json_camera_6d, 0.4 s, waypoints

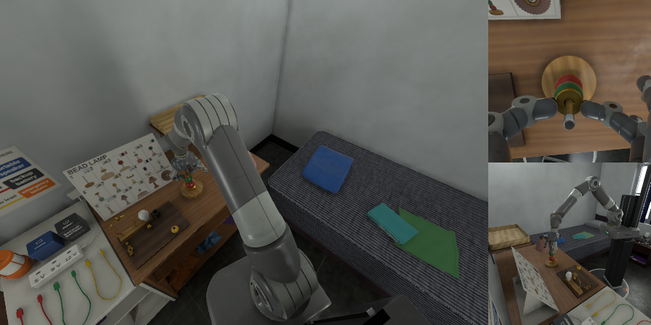R -301 66 965, -11 58 81, 77 -46 44, 26, tips 0 -27 158, 30 94 177, 0 23 160, -30 95 176. Base. Camera 1649, 0 -69 -73
{"arm": {"position": [-0.301, 0.066, 0.965], "rotation": [-0.622, -0.674, 0.398, 0.775, -0.458, 0.435], "gripper": 0.026, "thumb": [0.000, -0.027, 0.158], "index": [0.030, 0.094, 0.177], "middle": [0.000, 0.023, 0.160], "ring": [-0.030, 0.095, 0.176]}, "base": [0.000, 0.000, 0.000]}

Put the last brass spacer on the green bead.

{"arm": {"position": [-0.301, 0.066, 0.965], "rotation": [-0.622, -0.674, 0.398, 0.775, -0.458, 0.436], "gripper": 0.127, "thumb": [0.000, -0.087, 0.178], "index": [0.030, 0.118, 0.162], "middle": [0.000, 0.079, 0.181], "ring": [-0.030, 0.114, 0.165]}, "base": [0.000, 0.000, 0.000]}
